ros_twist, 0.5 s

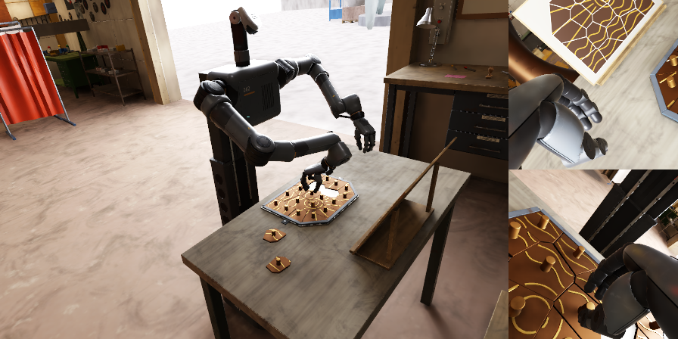R 345 48 47, -9 -3 -100, -98 -18 9, 23, tips 17 26 123, 25 65 125, 6 65 124, -13 40 62. L 423 344 143, 7 -4 -100, -93 35 -8, 21, tips 16 -28 123, 25 -65 124, 6 -65 125, -13 -40 66. Base. Camera 1073 -907 802, -66 58 -47, 70 71 -10

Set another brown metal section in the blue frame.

right_twist: {linear: {x: 0.021, y: -0.144, z: 0.045}, angular: {x: 0.00, y: -0.01, z: -0.86}}
right_gripper: {position: 0.020}
right_thumb: {thumb_x: -0.001, thumb_y: 0.005, thumb_z: -0.001}
right_index: {index_x: 0.000, index_y: 0.000, index_z: 0.000}
right_middle: {middle_x: 0.000, middle_y: 0.000, middle_z: 0.000}
right_ring: {ring_x: 0.001, ring_y: 0.000, ring_z: 0.005}
left_twist: {linear: {x: 0.000, y: 0.000, z: 0.000}, angular: {x: 0.00, y: 0.00, z: 0.00}}
left_gripper: {position: 0.021}
left_thumb: {thumb_x: 0.000, thumb_y: 0.000, thumb_z: 0.000}
left_index: {index_x: 0.000, index_y: 0.000, index_z: 0.000}
left_middle: {middle_x: 0.000, middle_y: 0.000, middle_z: 0.000}
left_ring: {ring_x: 0.000, ring_y: 0.000, ring_z: 0.000}
cmd_vel: {linear: {x: 0.000, y: 0.000}, angular: {z: 0.000}}
